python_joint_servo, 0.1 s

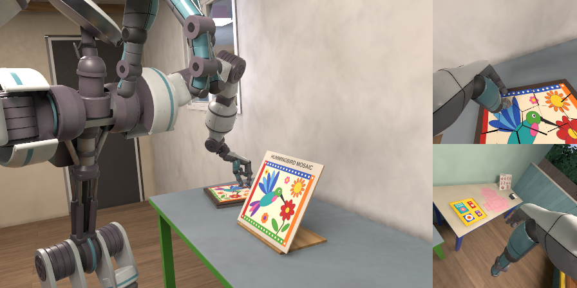R joints 108 54 -56 113 -106 101 -129, 648 -243 546, 0 0 -100, 100 0 0, 119, tips 21 -14 152, 30 130 154, 6 130 155. L joints 24 108 -130 91 101 60 67, -111 876 49, 28 -14 -95, -39 -92 3, 6, tips 20 -40 153, 24 -75 155, 9 -56 79. Torso joints 530. Base. Camera 969 -515 538, -66 73 -16, 75 66 -6
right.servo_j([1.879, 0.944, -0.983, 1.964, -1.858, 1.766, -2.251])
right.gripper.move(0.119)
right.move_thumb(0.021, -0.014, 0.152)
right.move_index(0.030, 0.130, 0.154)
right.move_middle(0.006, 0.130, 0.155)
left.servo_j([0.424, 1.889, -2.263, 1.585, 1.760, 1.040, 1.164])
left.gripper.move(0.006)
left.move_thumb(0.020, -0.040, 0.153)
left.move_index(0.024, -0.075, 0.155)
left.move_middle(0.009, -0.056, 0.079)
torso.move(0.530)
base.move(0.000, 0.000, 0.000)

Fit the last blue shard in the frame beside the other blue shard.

left.servo_j([0.425, 1.885, -2.264, 1.582, 1.762, 1.041, 1.164])
left.gripper.move(0.000)
left.move_thumb(0.023, -0.053, 0.149)
left.move_index(0.026, -0.062, 0.151)
left.move_middle(0.009, -0.055, 0.081)
